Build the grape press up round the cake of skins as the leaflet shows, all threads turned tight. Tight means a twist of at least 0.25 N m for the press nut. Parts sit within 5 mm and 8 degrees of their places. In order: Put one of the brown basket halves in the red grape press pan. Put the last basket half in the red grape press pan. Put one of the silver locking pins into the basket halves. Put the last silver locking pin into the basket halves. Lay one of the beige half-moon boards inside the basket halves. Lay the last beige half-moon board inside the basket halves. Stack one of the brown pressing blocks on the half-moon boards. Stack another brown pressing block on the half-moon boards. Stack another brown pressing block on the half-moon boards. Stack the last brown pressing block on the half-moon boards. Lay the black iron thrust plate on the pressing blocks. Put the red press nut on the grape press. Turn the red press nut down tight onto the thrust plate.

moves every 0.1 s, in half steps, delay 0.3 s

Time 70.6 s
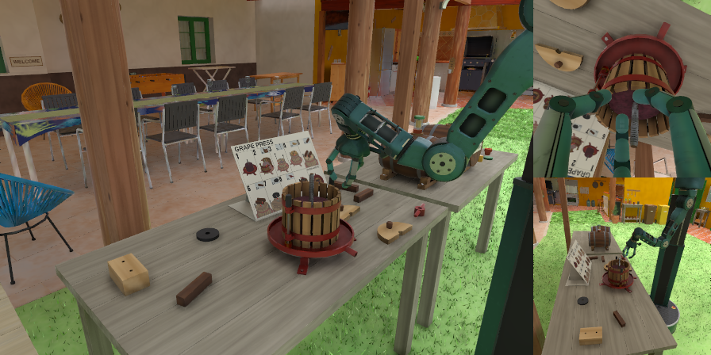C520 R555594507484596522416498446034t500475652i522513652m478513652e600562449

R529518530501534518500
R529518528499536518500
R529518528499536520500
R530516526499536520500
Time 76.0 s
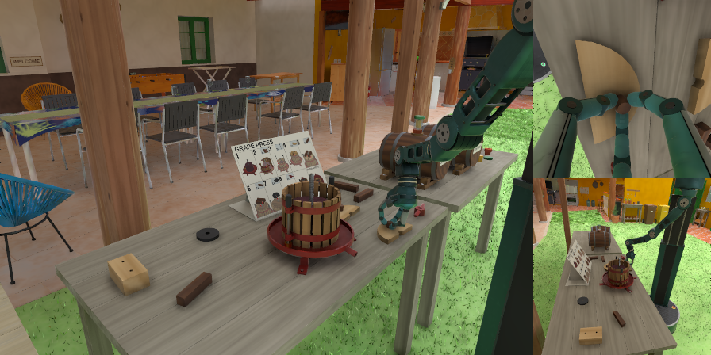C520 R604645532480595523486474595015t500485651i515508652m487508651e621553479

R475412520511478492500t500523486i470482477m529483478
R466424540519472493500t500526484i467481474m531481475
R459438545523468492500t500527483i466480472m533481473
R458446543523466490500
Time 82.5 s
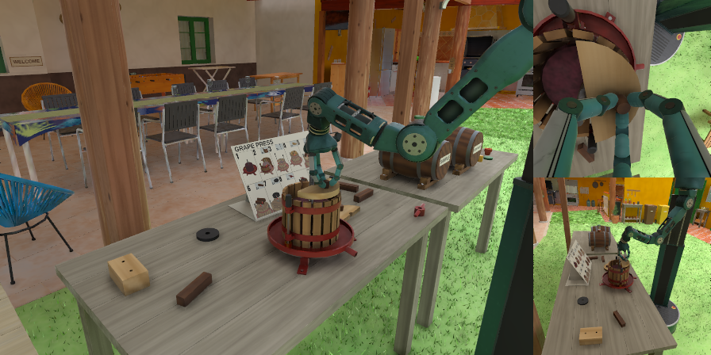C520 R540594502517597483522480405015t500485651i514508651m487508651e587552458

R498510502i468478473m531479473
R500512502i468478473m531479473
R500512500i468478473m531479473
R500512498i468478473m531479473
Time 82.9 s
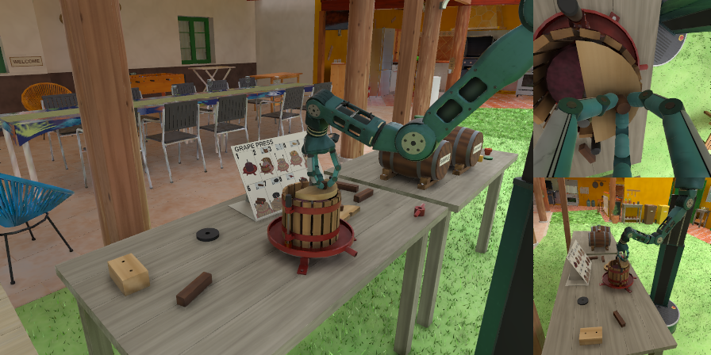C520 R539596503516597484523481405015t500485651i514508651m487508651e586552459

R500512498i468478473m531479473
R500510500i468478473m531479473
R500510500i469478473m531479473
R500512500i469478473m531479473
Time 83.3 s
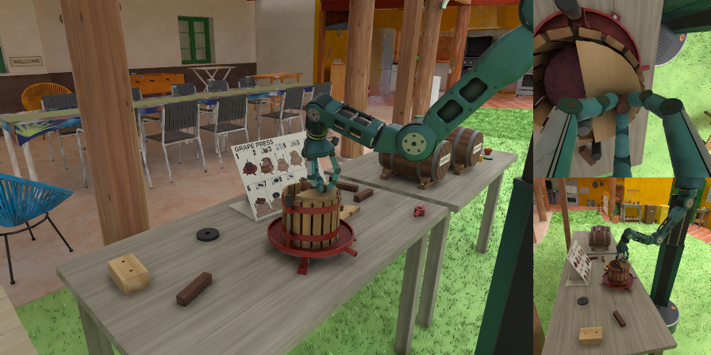C520 R539598503516597484523481405015t500485651i514508651m487508651e587552458

R502512500i469478473m531479473
R500510500i469478474m531479473
R500510500i469478474m531479473
R500512500i469478474m531479473
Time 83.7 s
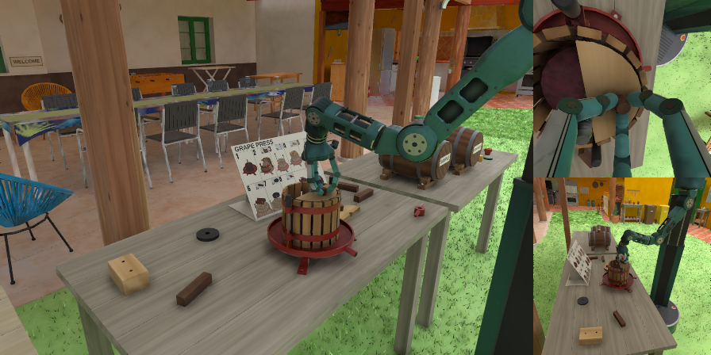C520 R539601503516597484523481405015t500485651i514508651m487508651e587553458

R500512500i469478474m531479473
R500512500i469478474m531479473
R500510500i469478474m531479473
R502510500i469477474m531479473
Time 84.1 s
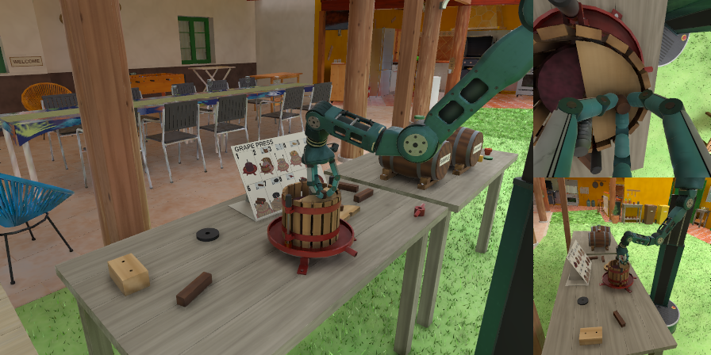C520 R539604503516597484523481405015t500485651i514508651m487508651e587553458

R500510500i469477474m531479473
R500512500i469477474m531479473
R500510500i469477474m531479473
Rt500528482i469477474m531479473
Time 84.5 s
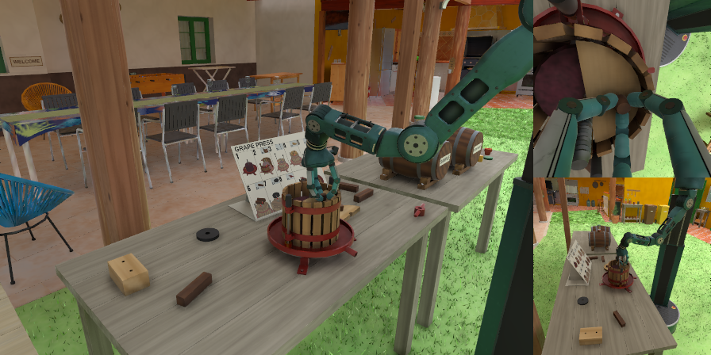C520 R539606503516597484523481405015t500485651i514508651m487508651e587553458

Ri469477474m531479473
Ri469477474m531479473
Ri469477474m531479473
Rt500518490i480485486m520486486
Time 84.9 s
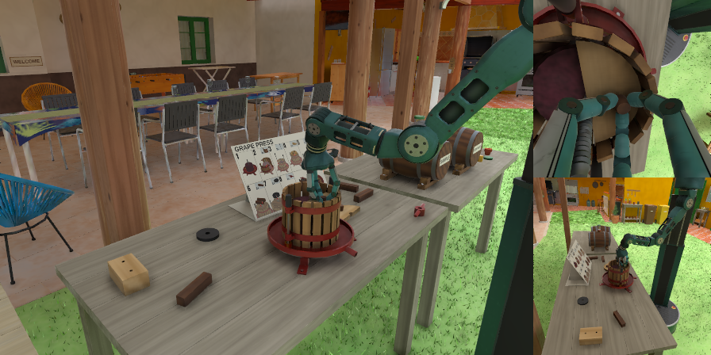C520 R539608503516597484523481405015t500485651i514508651m487508651e588553458

Rt500503498i496497498m504497498
Rt500499500i501500500m499500500
Rt500499500
Rt500499500i501501500m499501500
Rt500498500i501501500m499501500
Rt500499499
hold
Rt500499500i501501500m498501500
Rt500498501m497502500
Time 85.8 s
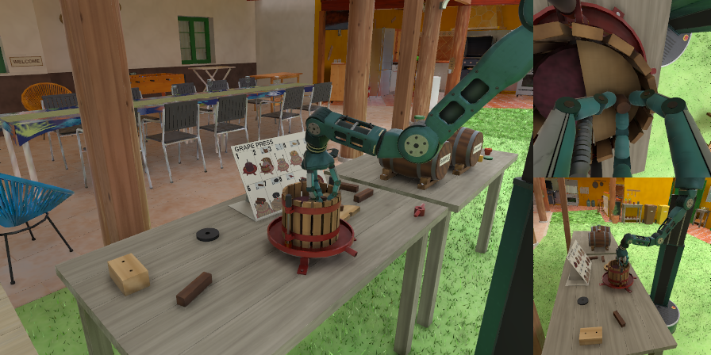C520 R539607503516597484523481405022t500481651i517510652m484509652e588553458

Ri502501500
Rt500498501
hold
R500496500
R500488500t500499501
R500476500
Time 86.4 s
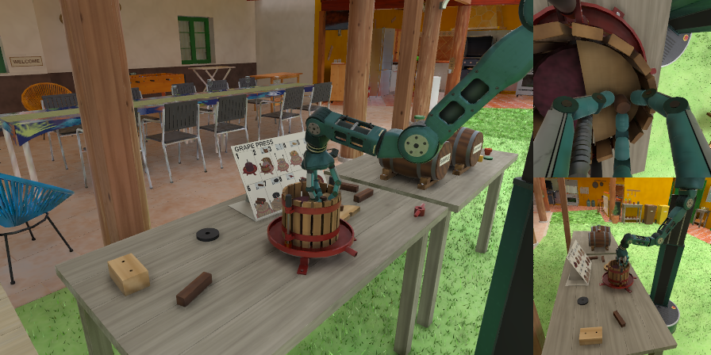C520 R539607503516597484523481405027t500479652i519511652m481511652e588553458

R500462500
R505452505500502502500
R516442522506508511500
R529442540509514519500t500497500i503502501m497502501
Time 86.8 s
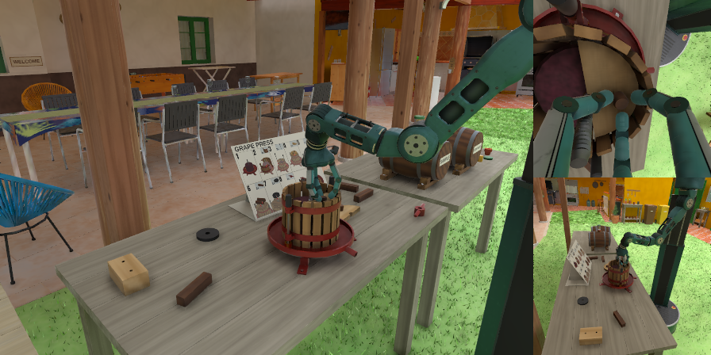C520 R539604503516597484523481404028t500478653i519511652m481511652e588553458

R539456553510516525500
R541472556509518529500i502501500
R539484553509518529500
R532490546508516523500
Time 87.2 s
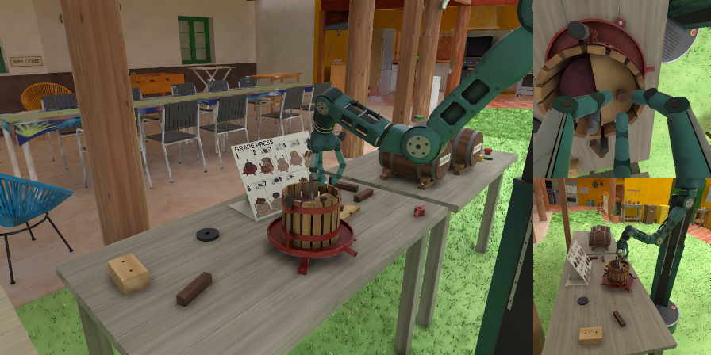C520 R542594508508599487519486403029t500477653i520511652m480511652e590554459

R523496533507510517500
R513498520504506510500
hold
R500498502500502502500
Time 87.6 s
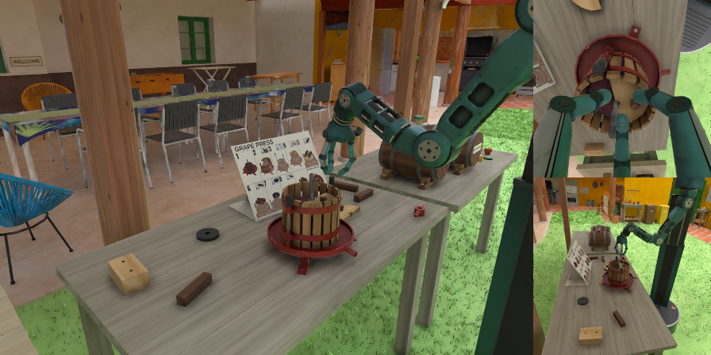C520 R549590519487599494508495400034t500475653i522513652m478513653e599558460

R500500500
hold
B501500498
B506500491
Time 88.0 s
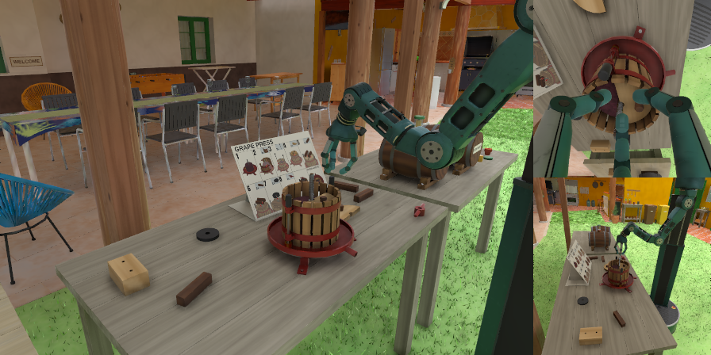C520 R550590521483598495506496400034t500475653i522513652m478513653e601558460

B514500479
R498500500 B524499465
R496502501 B532499452
B539498442
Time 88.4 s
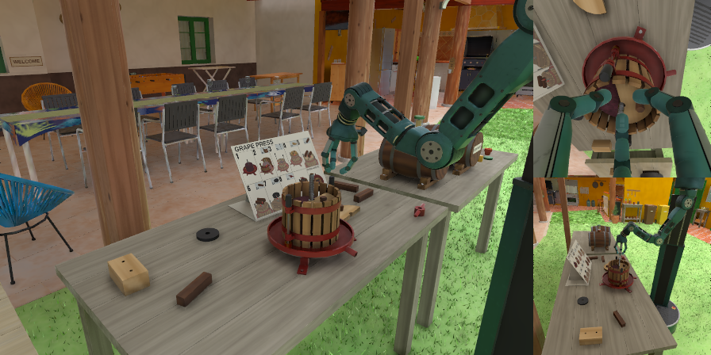C520 R551590522483598496505497400034t500475653i522513652m478513653e601558460

B545497434
R500500502 B551497426
B554496422
B555496419
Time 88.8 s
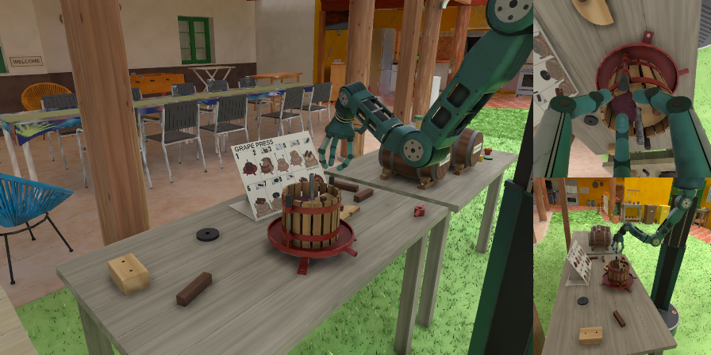C520 R551590532482598498491497400034t500475653i522513652m478513653e593558463

B555496418
B554496421
B552496424
B548497431
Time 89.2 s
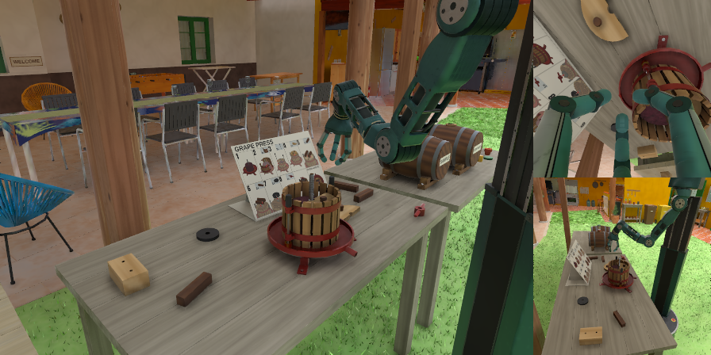C520 R553590548482598502469497405034t500475653i522513652m478513653e579558471

B542497440
B535498449
B528498460
B519499473
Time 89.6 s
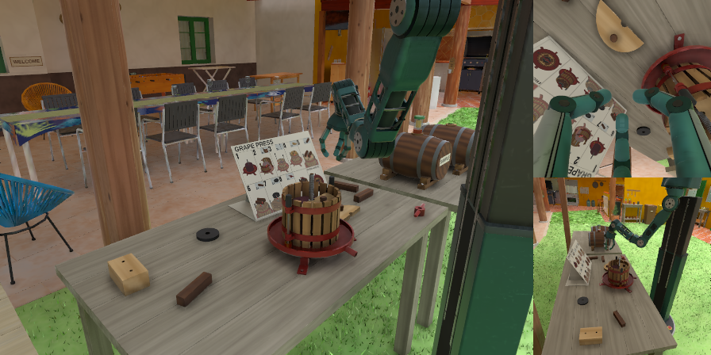C520 R558590562483598506450497414034t500475653i522513652m478513653e568558482

R502500498 B510499486
R500498498
hold
R502498498
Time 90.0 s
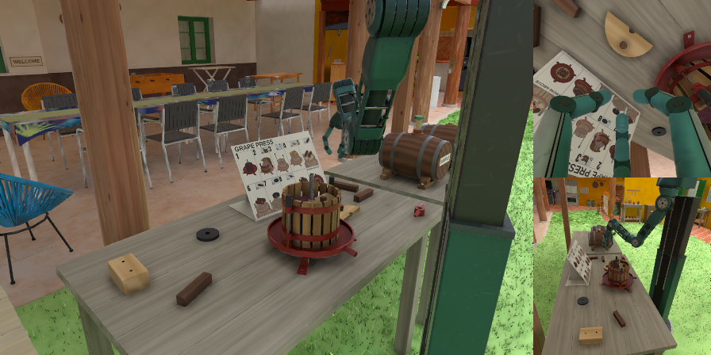C520 R562590569484598507441496420034t500475653i522513652m478513653e562558489

hold
hold
hold
hold
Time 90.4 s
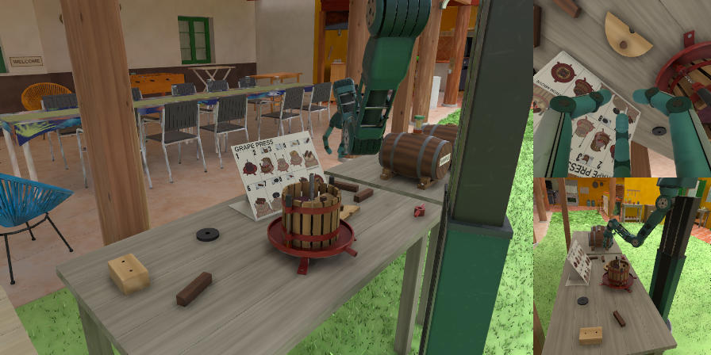C520 R562590568484598508441497420034t500475653i522513652m478513653e562558489

hold
R510516500505502503500 B500500500
R520538501509506507500
R527566502509508509500
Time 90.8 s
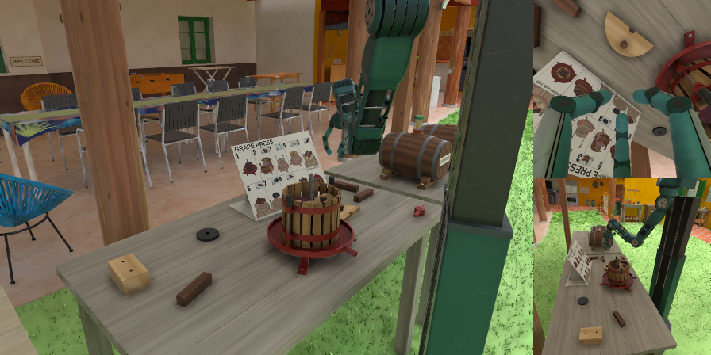C520 R562590569484598508441497420034t500475653i522513652m478513653e562558489

R527584502512508510500
R522594501509506509500
R516594501509504505500
R511590502507502503500
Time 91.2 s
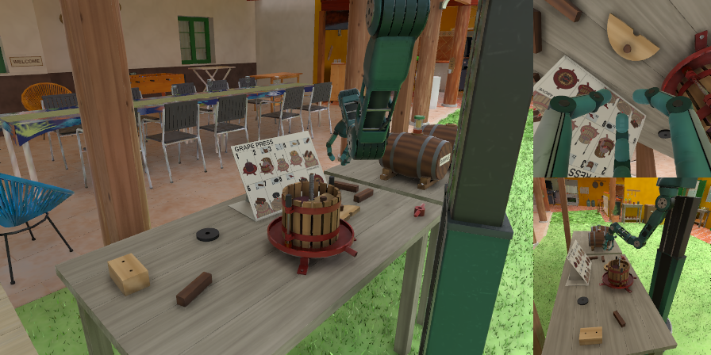C520 R566599569480597513438498422034t500475653i522513652m478513653e563560485

R506590499504502501500
R504586499502502502500
R502578500
R502562502
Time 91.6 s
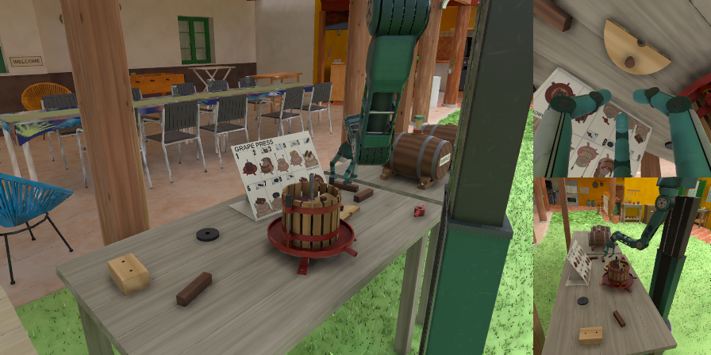C520 R569618570476595519436499423034t500475653i522513652m478513653e565563480

R502548500
R500526500
R500510498502500500500
hold
